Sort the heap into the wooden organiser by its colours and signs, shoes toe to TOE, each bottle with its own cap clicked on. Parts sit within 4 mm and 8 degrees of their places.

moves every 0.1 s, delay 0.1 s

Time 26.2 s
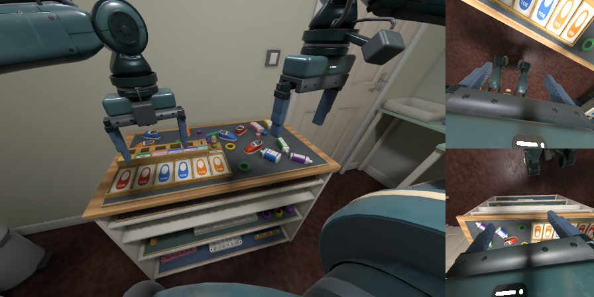C537 R540541321500600500409500459110e606503289 L463555319500600500591500542110e408511269

hold
L495500495
L487501488
L478501479
L470502471
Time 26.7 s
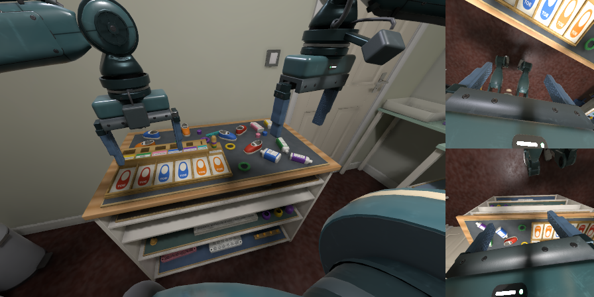C537 R540541321500600500409500459110e606503289 L459555316500600500591500542110e405511267

L465503467
L463504465e465504465
L463504464
L464504464
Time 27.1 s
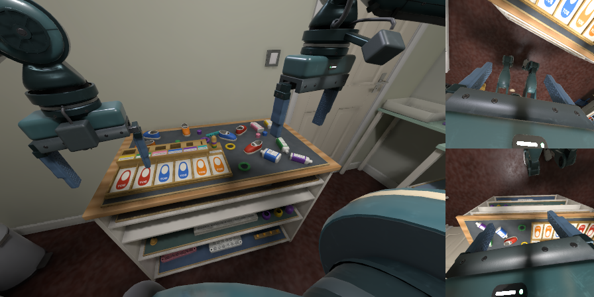C537 R540541321500600500409500459110e606503289 L444556302501600501591499542110e390513255

L463505465
L463505465
L463504464
L464503465e481514453
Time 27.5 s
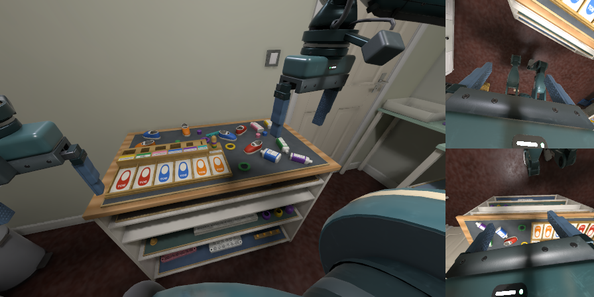C537 R540541321500600500409500459110e606503289 L428558287501600501591499542110e377518237

L467503469e486513457
L473502475e491511465
L481501482
L489500490
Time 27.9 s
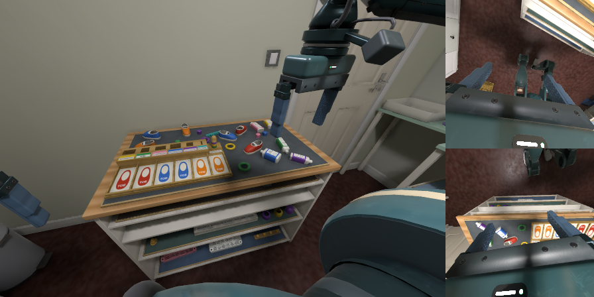C537 R540541321500600500409500459110e606503289 L415559274501600500591499542110e371524219

L495500496
L499500499
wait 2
L500500500
B504500502
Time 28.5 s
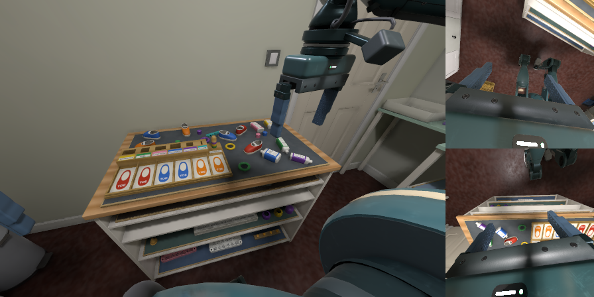C537 R540541321500600500409500459110e606503289 L413560272500600500591500542110e370525215

B515500507
B531501513
B545501518
B554502523
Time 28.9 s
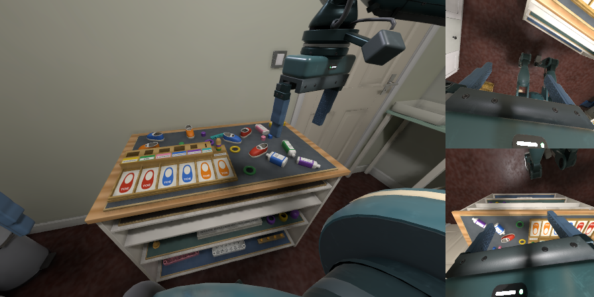C536 R540541321500600500409500459110e607503286 L413559272500600500591500542110e371525214

B559502525
B560502526
B557502524
B549502521
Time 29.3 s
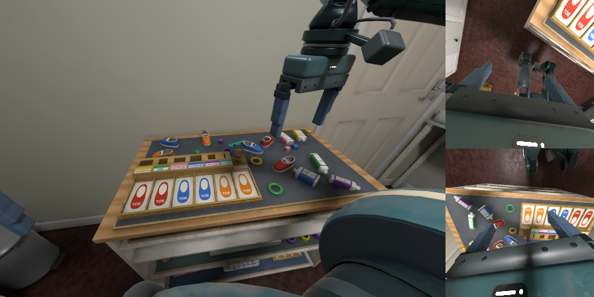C537 R540541321500600500409500459110e608503285 L413560272500600500591500542110e371525214

B537501516
B522501510
hold
hold
